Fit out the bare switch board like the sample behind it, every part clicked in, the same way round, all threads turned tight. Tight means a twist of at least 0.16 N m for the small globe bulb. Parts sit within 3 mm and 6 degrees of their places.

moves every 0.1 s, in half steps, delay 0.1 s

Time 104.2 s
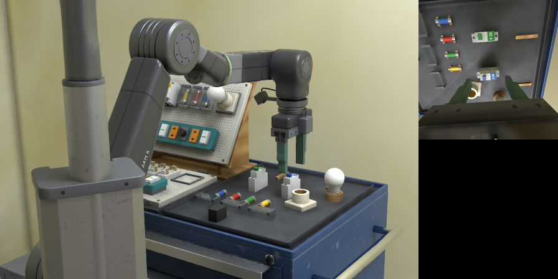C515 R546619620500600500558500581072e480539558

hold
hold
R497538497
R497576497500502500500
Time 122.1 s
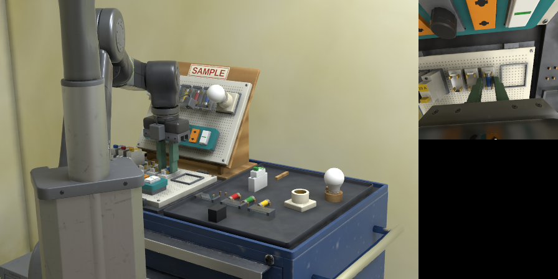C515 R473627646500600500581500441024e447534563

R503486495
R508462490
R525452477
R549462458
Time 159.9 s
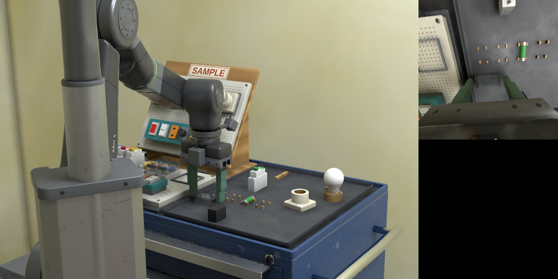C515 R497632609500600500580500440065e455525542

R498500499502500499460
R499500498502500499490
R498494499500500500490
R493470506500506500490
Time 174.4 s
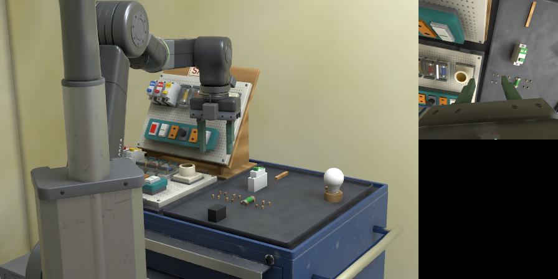C515 R505612631500600500595500468056e459530554

R579496472500462500500
R582498473500464500500
R582498473499464498500
R579498472499464498500
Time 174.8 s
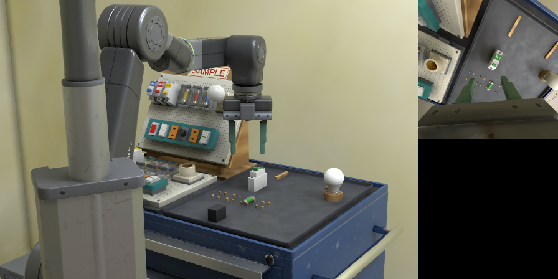C515 R524611626500600500600500497056e467533555

R579496472502464499500
R579496472502464499500
R579498472499462498500
R580498474499462498500
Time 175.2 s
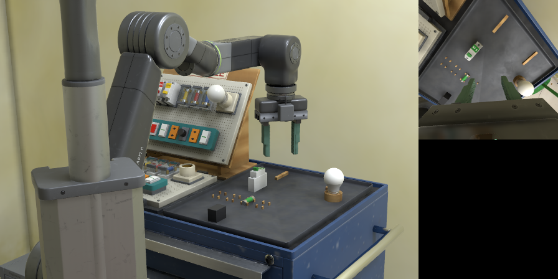C515 R542611620500600500597500525056e476536556

R580498474500464500500
R576500473500466500500
R568502477499468498500
R553508481499476498500
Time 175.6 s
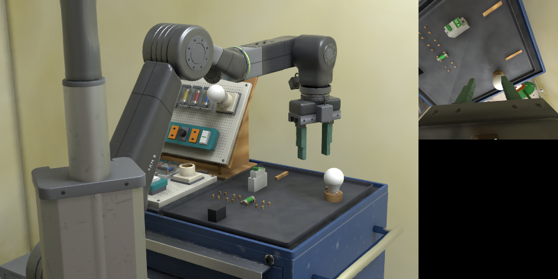C515 R560611614500600500586500551056e487542558

R534518489500484500500
R517516493500490500500
R505506496
hold
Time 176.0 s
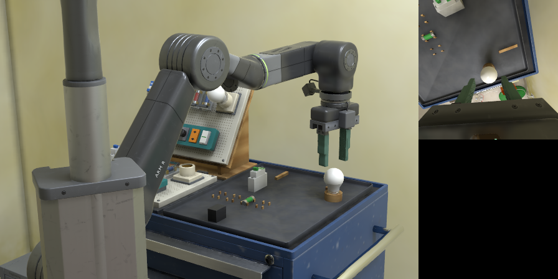C515 R569614612500600500578500563056e493546559

hold
hold
R498534499
R499564498
R500556500
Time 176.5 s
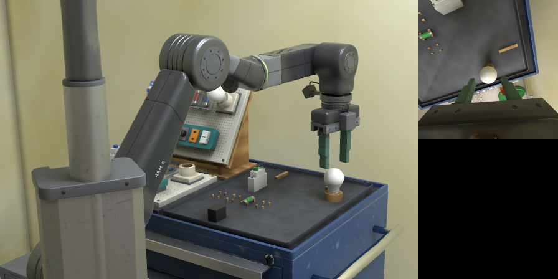C515 R569617611500600500578500563056e493547559

R498530501
R498510499
hold
hold
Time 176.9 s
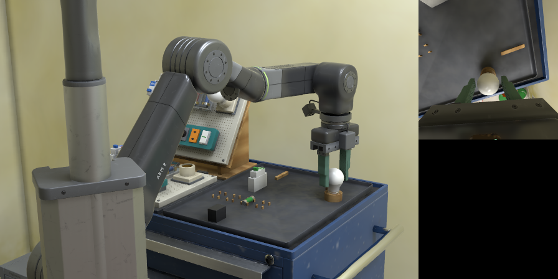C515 R569625612500600500578500563056e494548560

hold
R498498499500500500497
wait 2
R498498499502500499497
hold
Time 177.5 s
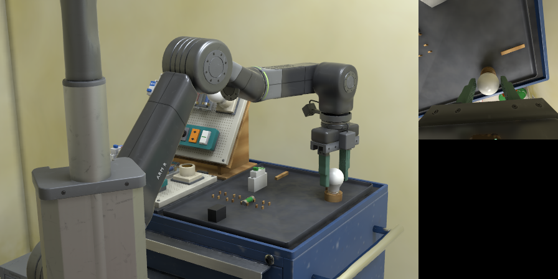C515 R569625612500600500578500563053e494548560

R499498498500500500497
hold
R498500499500500500497
hold
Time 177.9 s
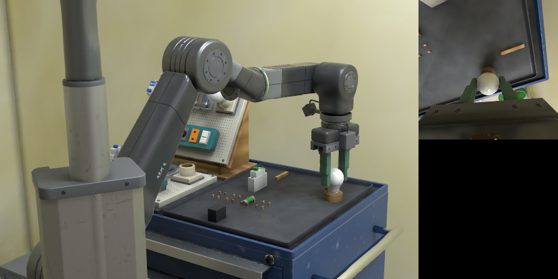C515 R569625612500600500578500563047e494548560

R498498499499500498497
hold
R499498498500500500497
R499498498
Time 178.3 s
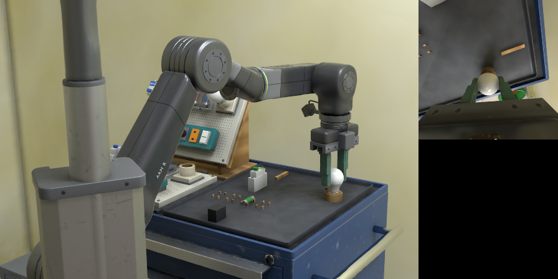C515 R569625612501600500578500563042e494548560

hold
R498486499
R498464499
R485454500500496500500
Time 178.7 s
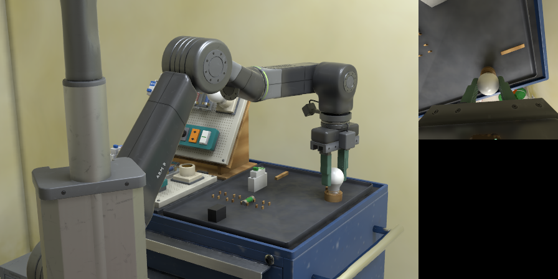C515 R569624612500600500578500563042e494548560

R467464501500488500500
R445478503500478500500
R425484506500470500500
R415488507500466500500
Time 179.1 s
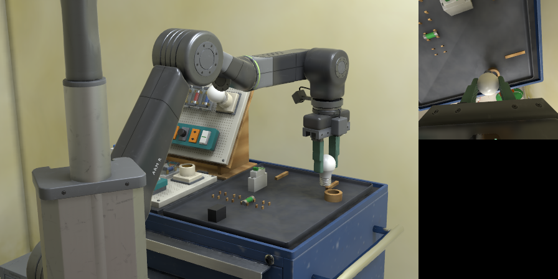C515 R562617612500600500572500570042e488543557

R412490505500464500500
R414490505500464500500
R415490507500466500500
R413490507500466500500
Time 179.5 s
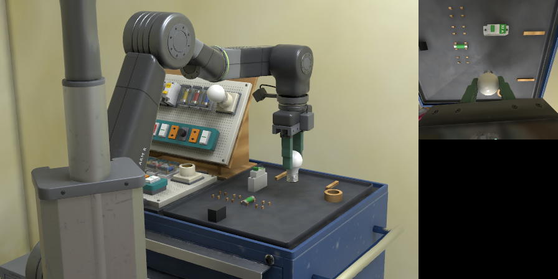C515 R543615614501600500550500586042e476535553

R413490507500464500500
R415488509501464502500
R417488514501466502500
R416488519500466500500
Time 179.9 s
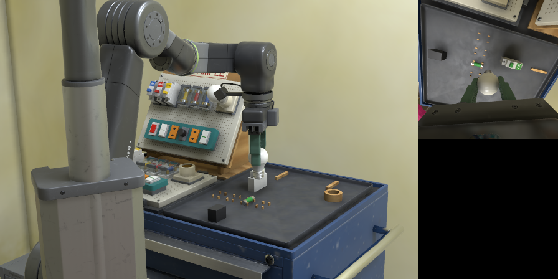C515 R524613616501600500525500597042e465529548

R417488523500466500500
R419486529500466500500
R423484536500464500500
R427486543501464502500
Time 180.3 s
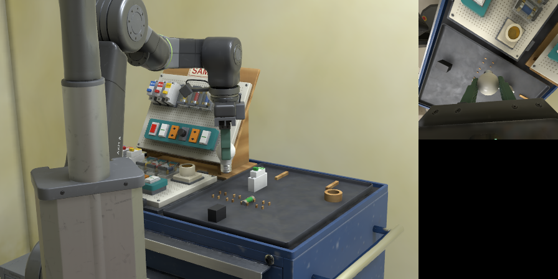C515 R506610621501600500499500600042e457527546

R433484550501466502500
R439486550500468500500
R446492546500472500500
R459504532500478500500
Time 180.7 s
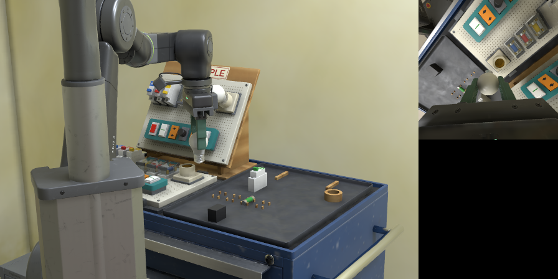C515 R491607632501600500472500596042e452528550

R476516519500486500500
R488516508
R494506502501498502500
hold
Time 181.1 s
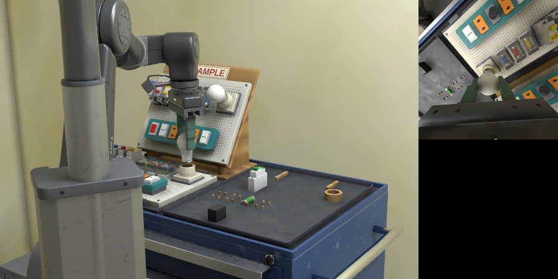C515 R485610638501600500461501592042e451529554

R501498496
hold
R499500496502500499496
R498504494502500499508
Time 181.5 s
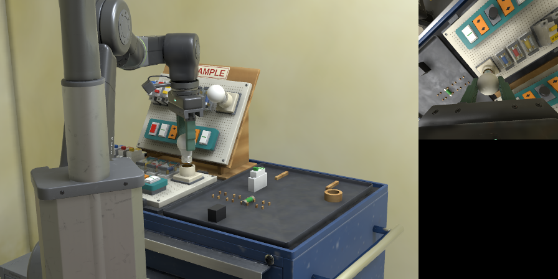C515 R485610637500600500461500592042e451529554

R498508494
R497512497
R498514499
R498512499
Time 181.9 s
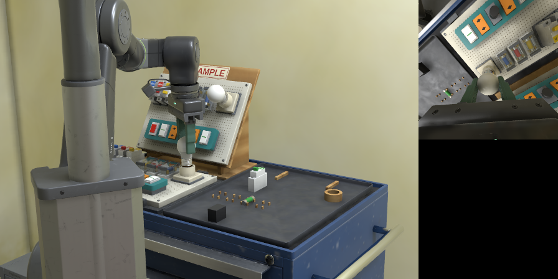C515 R485612637500600501461500592042e451529554

R499510496500526500500
R499504496500570500500
R499502496500598500500
R497502497500606500500
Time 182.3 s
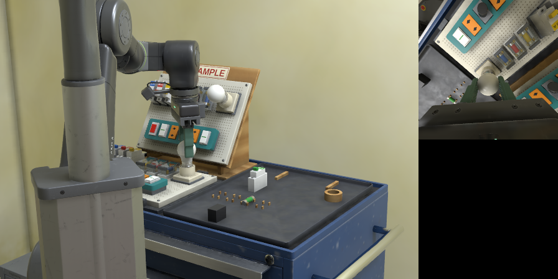C515 R485614637501600501485499599042e451530555

R497502497500608500500
R499502496501608502500
R499502496501608502500
R497502497500608500500
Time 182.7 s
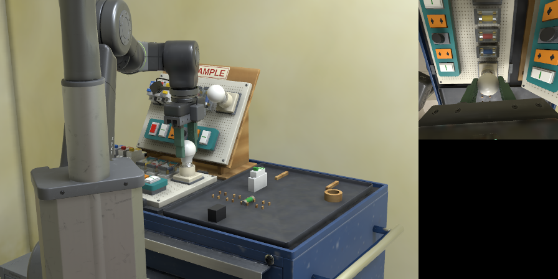C515 R485614637500600500561499579042e451530555

R497502497500608500500
R499502496500608500500
R499502496500608500500
R499502496500610500500
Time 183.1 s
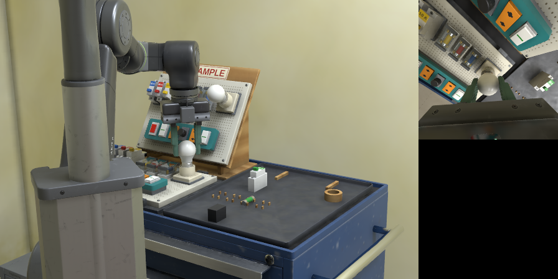C515 R485614637501600500600499509042e451530555

R499502496501610502500
R497502497500608500500
R497502497500608500500
R499502496502608499500
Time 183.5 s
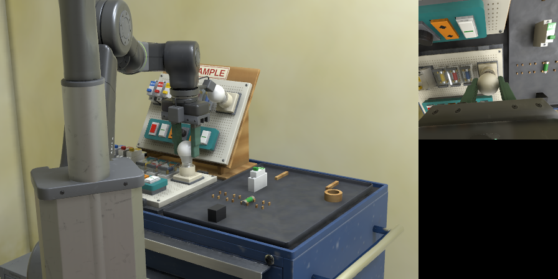C515 R485615637500600500574500433042e451530555

R499502496500608500500
R499502496501608502500
R499502496502608501500
R499502496500608500500
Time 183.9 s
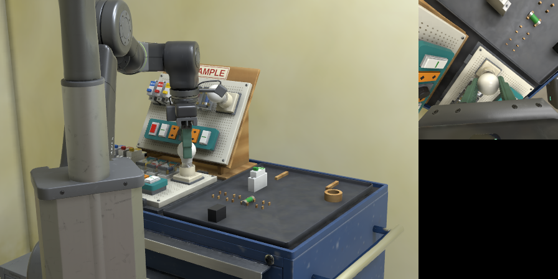C515 R485615637500600500511500401042e451530555

R499502496500608500500
R499502496500610500500
R499502496500610500500
R499502496500608500500
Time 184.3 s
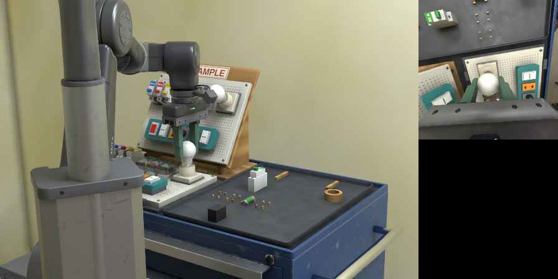C515 R485615637500600501435500424042e451530555

R499502496500584500500
R499502496500540500500
hold
hold
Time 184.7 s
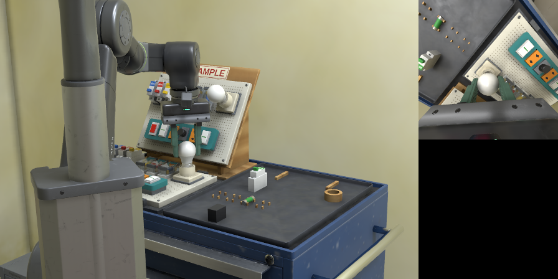C515 R485615637500600500401500483042e451530555

R499502496500500500510
R499502496500500500506
hold
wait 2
R497498497
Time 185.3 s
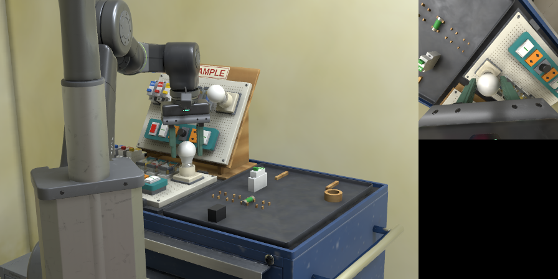C515 R485615637500600500401500484048e451530555

R497496497500492500500
R499498496500454500500
R499498498500414500500
R499498498500398500500
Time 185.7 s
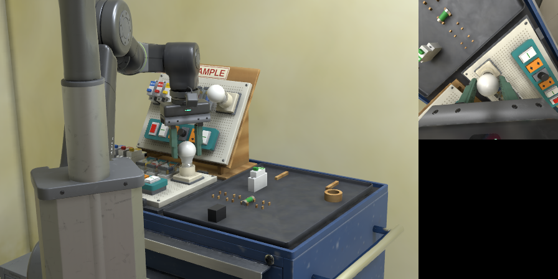C515 R485615637500600500405500469048e451530555

R497498497500394500500
R497498497500392500500
R499496498500392500500
R499498498500394500500
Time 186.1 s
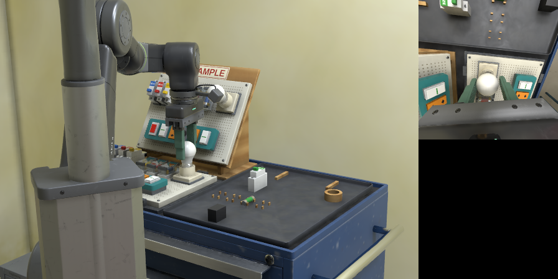C515 R485615637500600500467500406048e451530555

R499498496500394500500
R499498496500392500500
R499498498500392500500
R498498499500394500500
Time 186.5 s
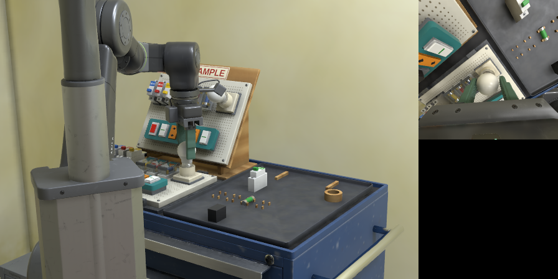C515 R485615637500600500547500412048e451530555

R497498497500394500500
R499498496500394500500
R499498498500392500500
R499498498500392500500
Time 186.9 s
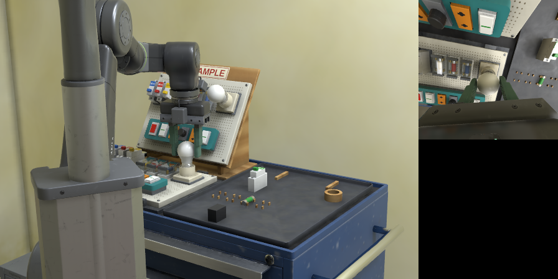C515 R485615637500600500596500474048e451530555

R499498496500394500500
R499498496500394500500
R498498499501392498500
R498498499502392499500
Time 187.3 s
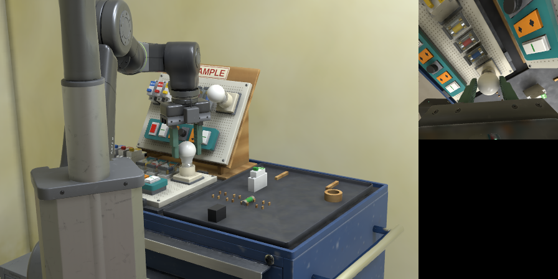C515 R485615637500600500585500553048e451530555

R499498496500394500500
R499498498499394498500
R499498498499392498500
R499498496500392500500
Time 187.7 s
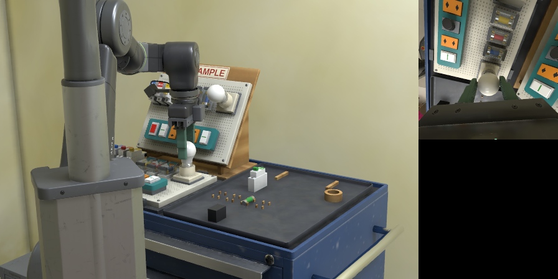C515 R485615637501600500518500598048e451530555

R499498496500402500500
R498498499500440500500
R498498499500478500500
hold
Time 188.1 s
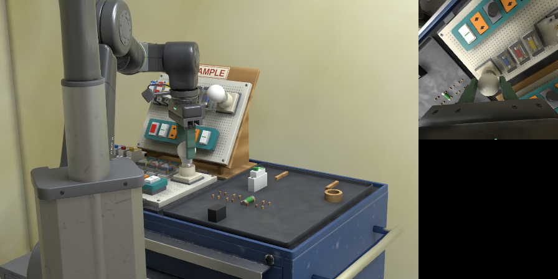C515 R485615637500600500461500592048e451530555

hold
R499498496500502500497
hold
hold
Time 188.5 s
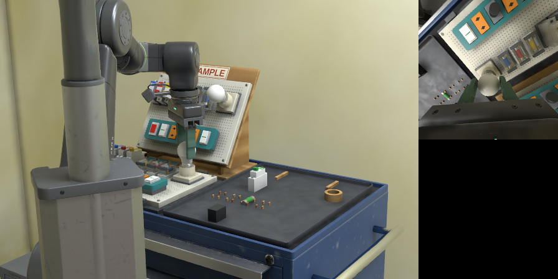C515 R485615637500600500461500592048e451530555

R499498498500500500496
R499498498500500500497
hold
R499498496502500499497
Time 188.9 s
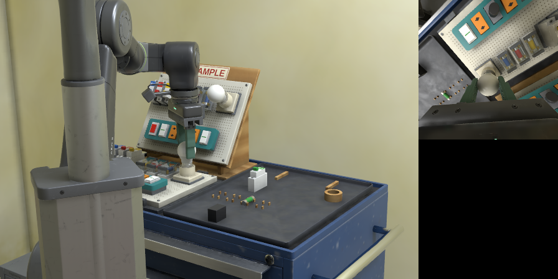C515 R485615637500600500461500592043e451530555

R499500498
R500500500500508500500
R500502500500546500500
R499502498500586500500
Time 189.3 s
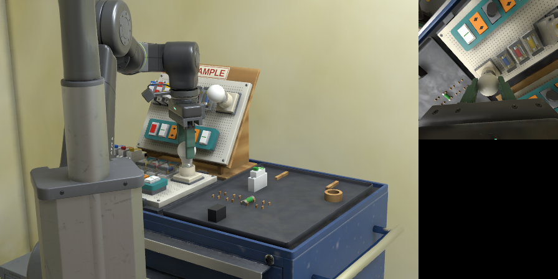C515 R485615637500600500468500595042e451530555

R501502498500604500500
R501502498502608499500
R501502498502608499500
R499502498500608500500
